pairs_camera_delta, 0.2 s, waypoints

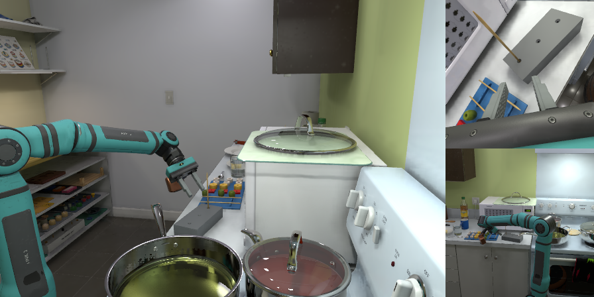R -98 151 1152, 55 75 -35, -80 37 -47, 42. Base. Camera 491, -2 -97 -23

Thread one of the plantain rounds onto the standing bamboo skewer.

position x=+0 y=-1 z=+13 rotation rx=+5.6 ry=+8.7 rz=+4.1 | base forward=+0 left=+0 turn_left=+0.0
